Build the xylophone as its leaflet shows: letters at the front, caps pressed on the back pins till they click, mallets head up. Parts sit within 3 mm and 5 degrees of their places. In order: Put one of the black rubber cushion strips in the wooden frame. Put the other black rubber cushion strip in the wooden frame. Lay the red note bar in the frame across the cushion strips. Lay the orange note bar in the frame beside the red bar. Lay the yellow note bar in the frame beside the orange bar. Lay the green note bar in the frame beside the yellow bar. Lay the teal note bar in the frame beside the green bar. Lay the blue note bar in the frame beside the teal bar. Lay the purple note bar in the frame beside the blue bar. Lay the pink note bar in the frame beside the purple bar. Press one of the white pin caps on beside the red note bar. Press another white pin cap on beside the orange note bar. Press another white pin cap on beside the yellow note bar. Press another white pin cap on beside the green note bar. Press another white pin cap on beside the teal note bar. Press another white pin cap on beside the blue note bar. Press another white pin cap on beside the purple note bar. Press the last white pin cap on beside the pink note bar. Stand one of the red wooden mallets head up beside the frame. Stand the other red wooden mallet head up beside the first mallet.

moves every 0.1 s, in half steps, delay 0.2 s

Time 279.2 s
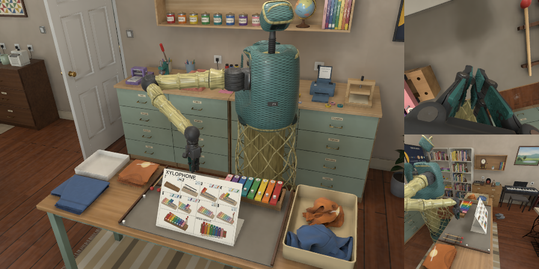C528 R480779664499600501440499580009e412680750

R591500451500486500500
R591502451501486498500
R589502451501486498500e517508415
R588504450500486500500
R587506452500488500500
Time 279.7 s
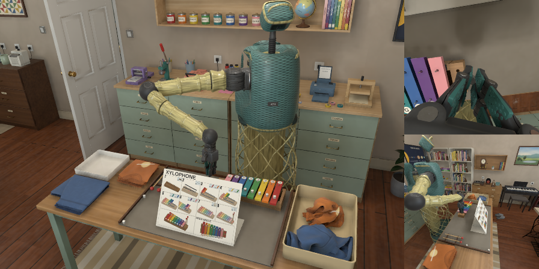C528 R504778650500600501430499571009e415681717

R588506450498488499500
R588508450499488497500e538508416
R582510454501492498500e537510424
R565512465500494500500e530508443
R547516473
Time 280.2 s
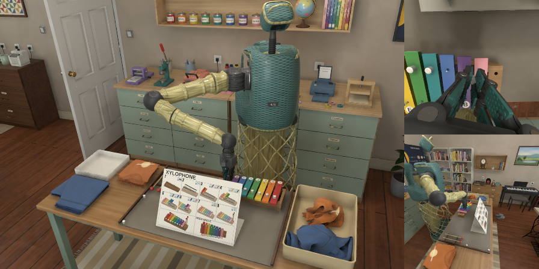C528 R528779637499600501422499563009e425683685

R533518480498496499500
R522518487
R511512493
hold
hold
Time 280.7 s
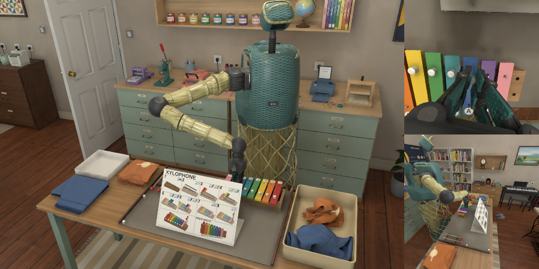C528 R538783631499600501420499560009e434686671

hold
R501506496
R501512496
R501514498501500498500
R501514498
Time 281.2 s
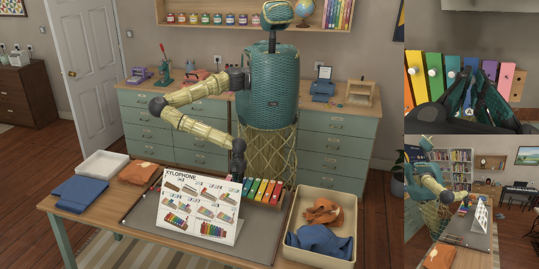C528 R538783631499600501420499560009e434687670

R501514498
R501514496
R501514496
R501514498
R501514498
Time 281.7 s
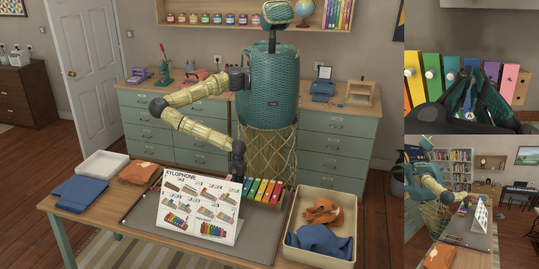C528 R538786631500600501420500560009e434688670

R501516498
R501516498
R501516498
R499518497500500500500
hold
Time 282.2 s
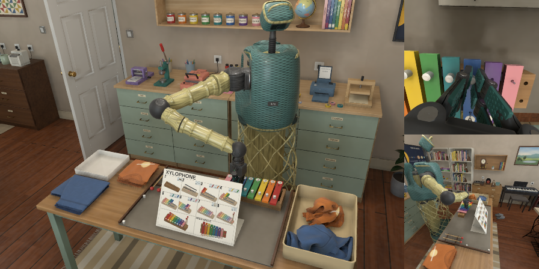C528 R538789631500600500420500560009e435689669

R499516497
R499512497
R499508497
R499506497
hold
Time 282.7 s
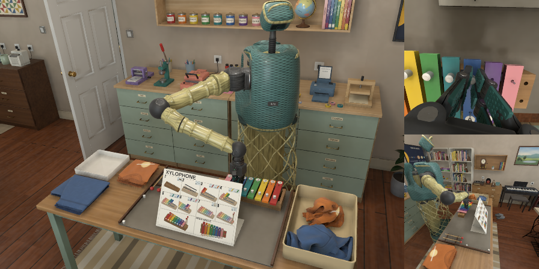C528 R538789631501600500420500560009e435689670

hold
R501502498500500500500
hold
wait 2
R501502498502500501510
hold
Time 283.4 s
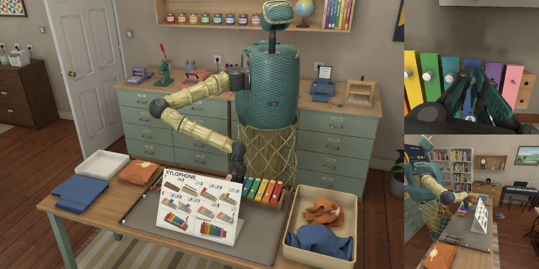C528 R538789631501600500420501560009e435689670

hold
R501504496500500500500
R501500496
R499486497
R494468500499502502522
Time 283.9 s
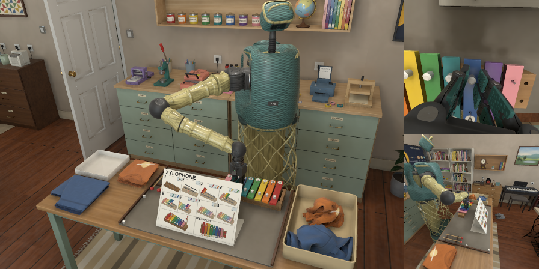C528 R538789631501600500420501560019e435689670

R473456503499504502500
R447452504502508501500
R414460508502514501500e437470609
R387472511502518501500e430480638
R376482511502520501500e435484649
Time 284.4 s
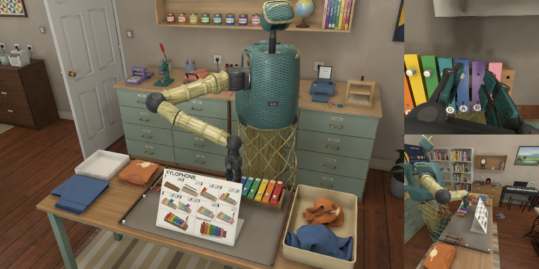C528 R530777632500600500423500564041e430683677

R372488509500522500500e444484654
R375492508502524501500e454490649
R375494508502526501500
R374498506501528503500
R371500502501530503500
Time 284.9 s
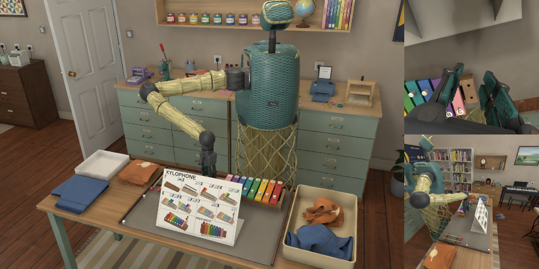C528 R496772636501600500438500579041e416680710

R372502499502530501500
R375502497502530501500
R374502495501530503500
R374504488501530503500
R377504481499530502500
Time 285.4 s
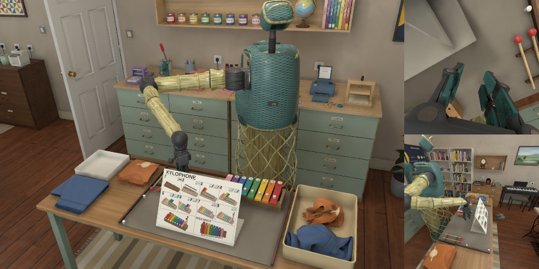C528 R460772637501600501463499593041e412679734

R377506475499532502500
R381508463501532503500
R386508450501530503500
R394510436501530503500
R405512423499528502500
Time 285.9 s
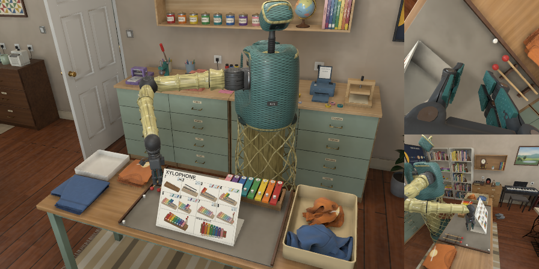C528 R426773630501600501492499600041e412679739

R419514409499526504500e508502452
R431518399500526504500e512506436
R444526393500526504500e515510420
R452536394499524504500
R462554409499520504500
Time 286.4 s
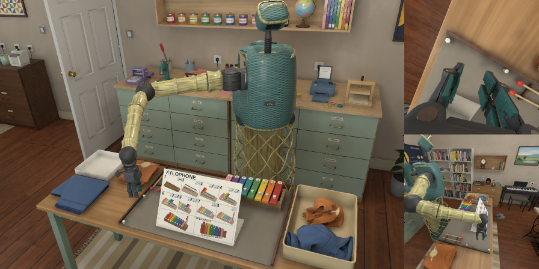C528 R399778608502600502519498598041e415679717

R471566429499516504500
R487566456499512504500
R502556477499508504500
R510544491499506504500
R512534496
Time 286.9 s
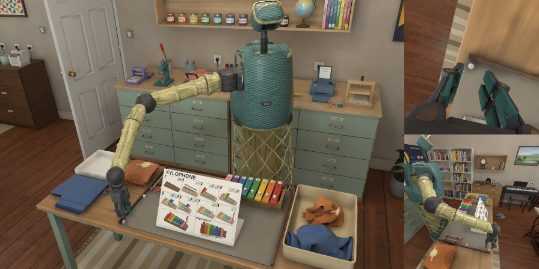C528 R387795591501600502534497594041e423684691

R510520495
hold
R507502498
hold
hold
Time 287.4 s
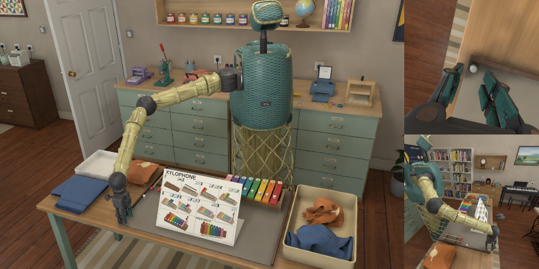C528 R388801590500600502536499593041e424687688

hold
R506506496
R508506497
hold
hold
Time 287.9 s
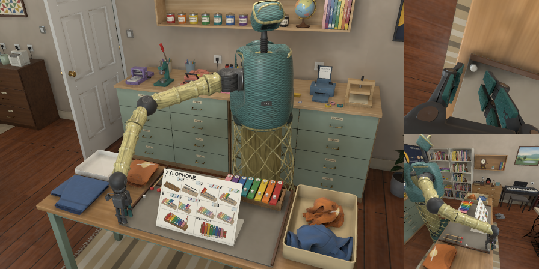C528 R388801590500600501536499593041e425687688

hold
R503520499500502500492
R500536500
R500540500
R503532497
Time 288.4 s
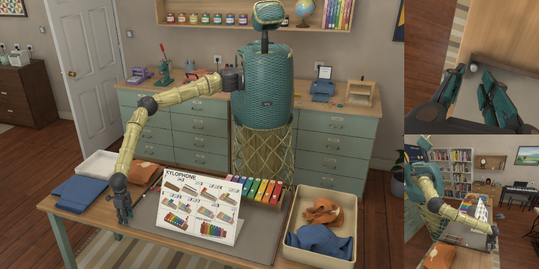C528 R388803590500600501537499593033e425688687

R503520497
R503508499
hold
R503502499500500500467
hold
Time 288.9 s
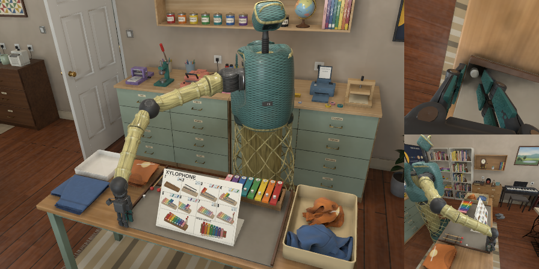C528 R388808590500600501537499593033e426691685

hold
hold
hold
hold
hold
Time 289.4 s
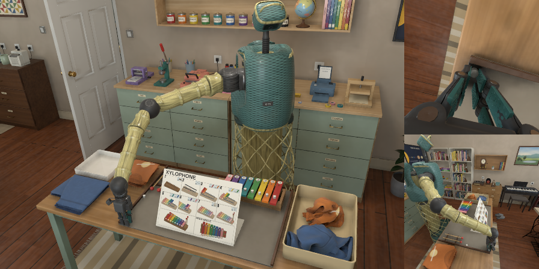C528 R388808590500600501537499593014e426691685

hold
R502502501
hold
hold
hold
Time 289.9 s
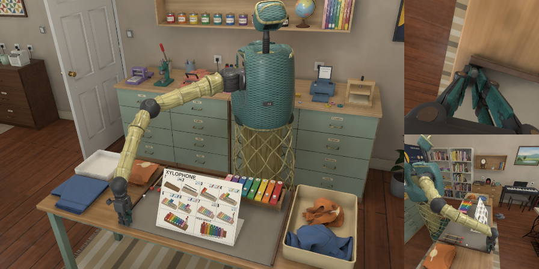C528 R388808590500600501537499593014e426691685

R503488497
R504468500
R511446506
R523430513
R542418529
R561414547e457468614
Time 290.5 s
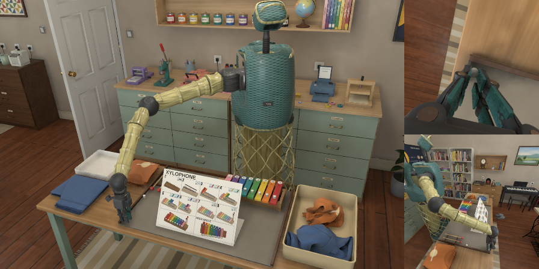C528 R388801591500600501537499593014e424687688

R575418561503498499500
R580428567503496499500
R585438569503490497500
R586446571503484497500
R589452576503480499500
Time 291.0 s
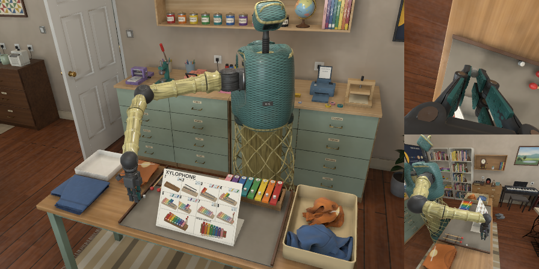C528 R404778604499600500536501593014e416678712

R592460580503478497500
R594470579503474497500
R598476574503472499500
R602482569504472500500
R606488564505472498500
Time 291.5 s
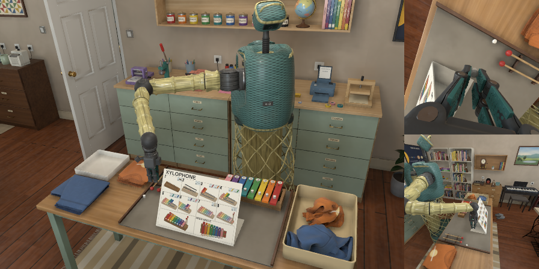C528 R428765626499600500517501599014e412678735

R611496557503470497500
R615502548503468499500
R619510537503468499500
R623518525503470497500
R624524511501470496500
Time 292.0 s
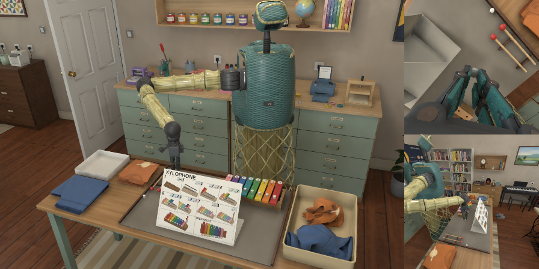C528 R457761643499600500490500599014e412679744

R623530502501470498500
R621534492501470498500
R617536485501472496500
R613540479501474498500
R609544477501476498500
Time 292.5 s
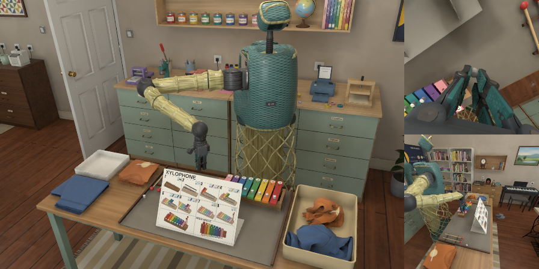C528 R492766647499600500462499593014e413677724

R604546475500478496500
R594546473500482496500
R578540476501486498500
R563534481500490500500
R544530487498494499500e504554495
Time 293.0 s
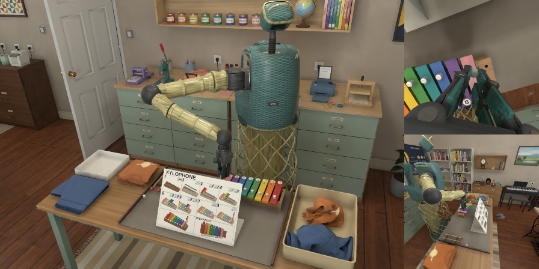C528 R522776641499600501443499582014e424677688

R527526491499496497500
R510520495
R502510494
hold
hold
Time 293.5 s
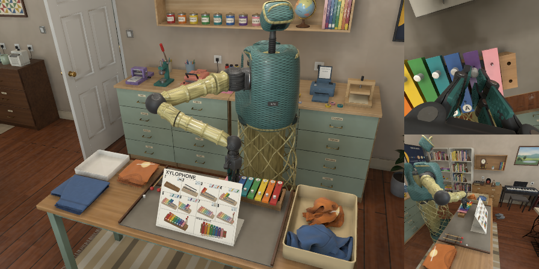C528 R532783638500600500439500579014e429685678

hold
hold
R497504497
R497504497
hold
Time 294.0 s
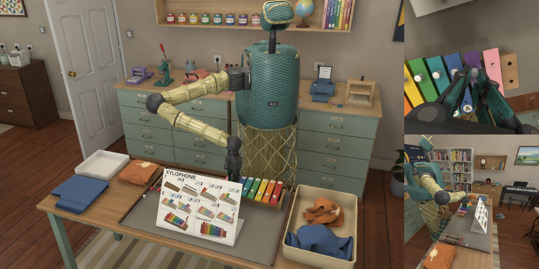C528 R532783638500600500439500579014e429685678

hold
hold
hold
R501508498
R503512499
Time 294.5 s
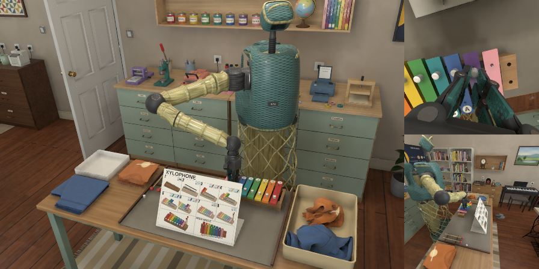C528 R532783638500600500439500579014e429685679

R503514499
R503514499
R502514501
R503514499
R501516498
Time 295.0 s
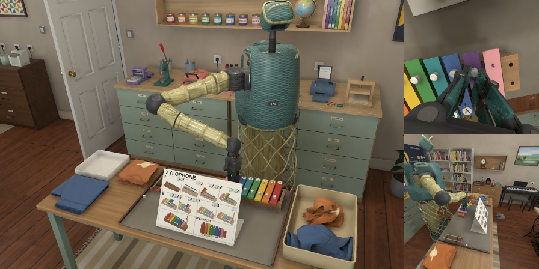C528 R532785638500600500439500579014e429686678

R501516498
R501514498
R501514498
R501514498
R501514498
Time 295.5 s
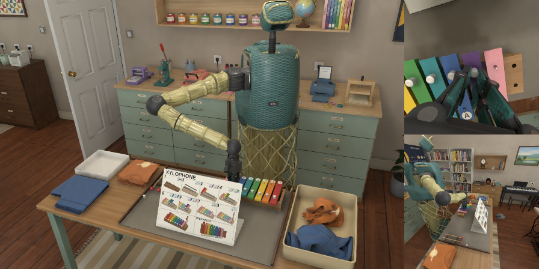C528 R532789638500600500439500579014e430687677

R500516500
hold
R500514500
R501508498
R501504498
